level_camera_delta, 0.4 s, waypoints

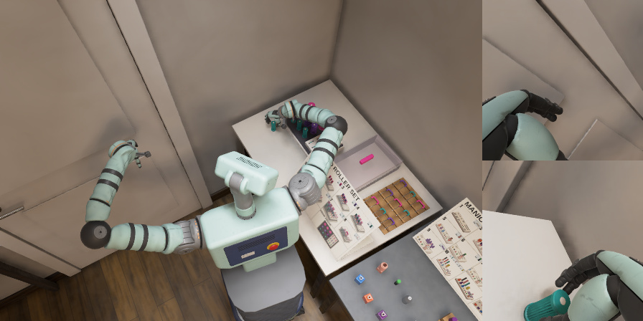R 35 1559 1090, 0 100 0, -83 0 56, 38, tips 12 14 105, 18 65 105, 4 65 105. L -521 1243 746, 0 100 0, 32 0 -95, 81, tips 13 10 103, 18 -89 104, 3 -90 105. Base. Camera 1617, -7 87 49, 100 8 0

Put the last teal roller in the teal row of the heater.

R500504500500499500499t501502500i500499500m500499500 L500500500500500500500 B500500501
